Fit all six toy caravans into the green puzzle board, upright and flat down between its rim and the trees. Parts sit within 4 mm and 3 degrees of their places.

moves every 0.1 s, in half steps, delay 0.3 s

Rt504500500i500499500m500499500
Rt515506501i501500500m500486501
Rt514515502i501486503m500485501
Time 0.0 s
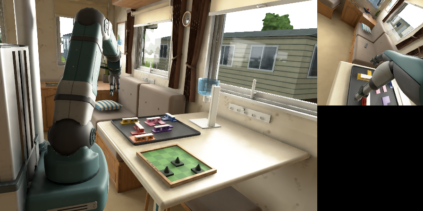C515 R442559537499600500501500600096t515488623i521606624m504606625e446484423

Rt511527504i502485504m499487502
Rt507527502i503485503m499485499
Rt506526500i501485502m499485499
Rt507518498i500485501m500485498
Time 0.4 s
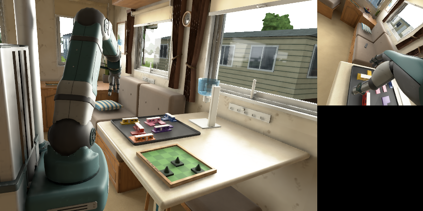C515 R442559537499600500501500600083t528498625i522598626m504593626e446484423

Rt507512497i499485500m501486497
Rt506507497i499485499m501486496
Rt506505497i499485498m501487496
Rt506503498i498485497m500489497
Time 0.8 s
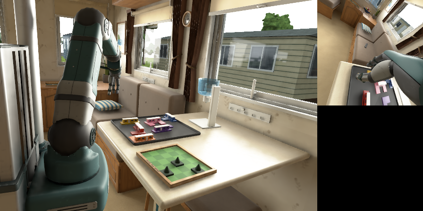C515 R442559537499600500501500600035t537527626i524579629m503576625e446484423

Rt506501499i498485496m500490497
Rt505500499i499487496m500490497
Rt505500498i499491496m501490496
R503500497499498498500t505501498i500494497m501490496
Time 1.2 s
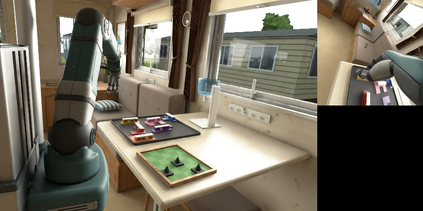C515 R442559537499600500501500600012t544533622i522560626m504560621e446484423

R506500494496492495500t505500498i500496497m501491496
R513500489494484487500t505500498i500496497
R522500484489474480500t505500498i499497497
R534500474484462472500t504500499i499497497
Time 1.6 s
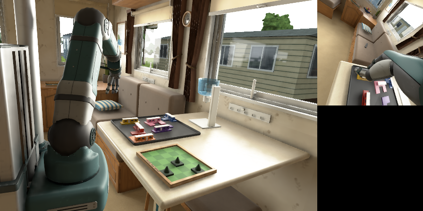C515 R442559537500600499500501600000t551533620i521548622m505547616e446484423

R541500465478450465500t504500499i500497497
R548500461475440464500t504501499
R551502458474436465500t504501499
R555502456474434466500t504501498
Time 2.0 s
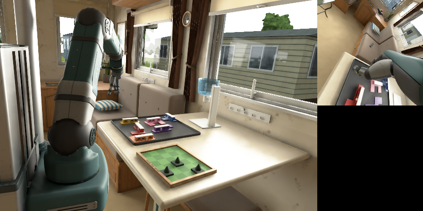C515 R448559533517598493479511597000t557533618i520543618m505543614e447484423

R556504454473432471500t504501498
R556514454472430473500t504501498
R558528453472430478500t504500498
R558548453471430482500t504500498
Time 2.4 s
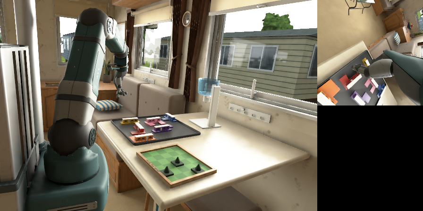C515 R460559524545589491444536575000t562534617i521542616m505543614e449484423

R560562453472430486500t504501498
R558574453473432490500t503501498
R556578454475436494500
R552582460478444499500
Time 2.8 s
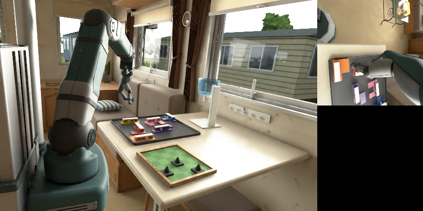C515 R472566515561579502424557531000t567535614i521542616m505543614e451484423

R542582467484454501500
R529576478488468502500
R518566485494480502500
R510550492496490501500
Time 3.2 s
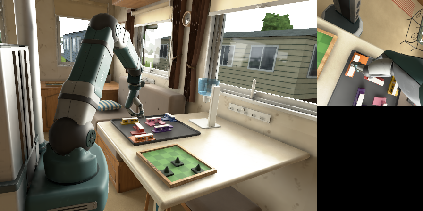C515 R484582507560579516422562487000t569536613i521542616m505543614e456487426

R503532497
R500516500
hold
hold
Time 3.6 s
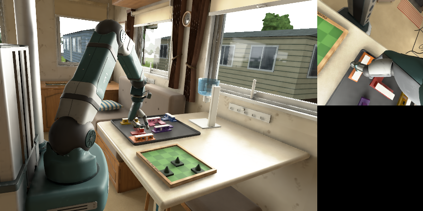C515 R487595504557580520425560473000t569536613i521542616m505543614e459490431

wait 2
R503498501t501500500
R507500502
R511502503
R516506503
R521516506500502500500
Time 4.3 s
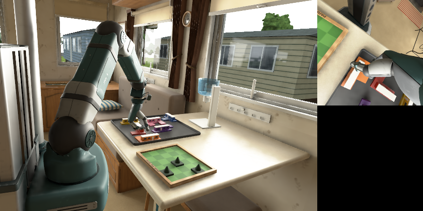C515 R487596504557580520425560474000t569536613i521542616m505543614e459491432

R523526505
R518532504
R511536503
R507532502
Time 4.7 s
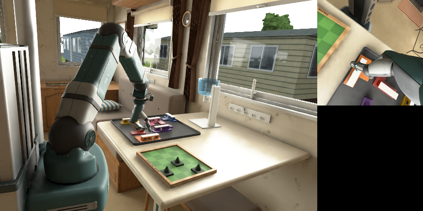C515 R490598505557580519424560474000t570536613i521542616m505543614e461492433

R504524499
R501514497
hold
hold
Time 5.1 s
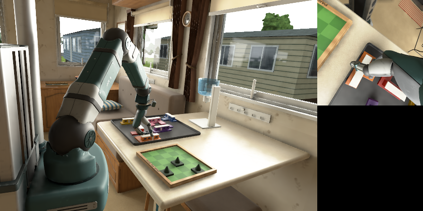C515 R493605506557580519424560474000t570536613i521542616m505543614e463496437

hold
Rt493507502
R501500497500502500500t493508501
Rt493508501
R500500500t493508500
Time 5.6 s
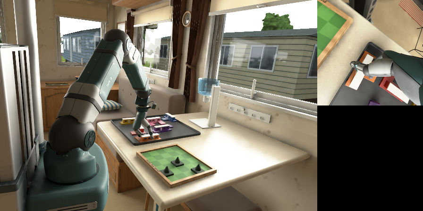C515 R493607506557580519424560474000t570536613i521542616m505543614e463496438

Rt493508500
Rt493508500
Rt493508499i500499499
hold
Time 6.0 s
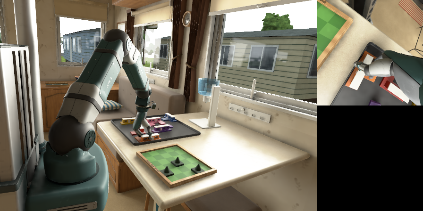C515 R494607506557580519424560475000t562544614i521542616m505543614e463496437

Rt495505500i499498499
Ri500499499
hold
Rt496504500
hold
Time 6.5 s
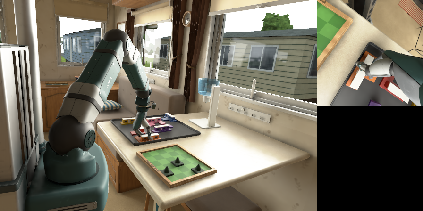C515 R494607506557580518424560475000t559548614i520541616m505543614e463496438

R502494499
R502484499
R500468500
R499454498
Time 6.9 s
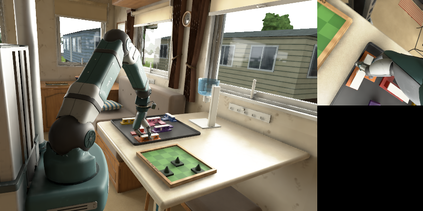C515 R493607506557580518424560475000t561546614i521542616m505543614e463496438

R502444493502506499500
R507442483500514500500
R512450467500526500500
R517462454500538500500
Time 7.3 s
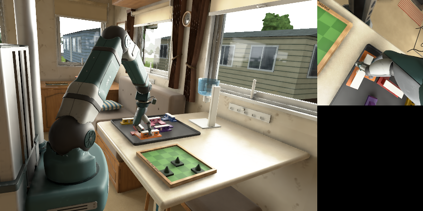C515 R494600505557580519424560475000t561546614i521542616m505543614e462494435

R524478437500552500500
R528490425500562500500
R532498418498570501500
R533498415498574501500
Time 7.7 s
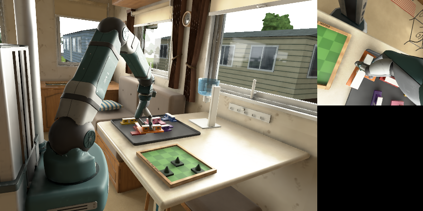C515 R497590497560580506421560493000t561546614i521542616m505543614e462489428

R533500415500576500500
R533500415500576500500
R536500417500576500500
R535500421498574501500
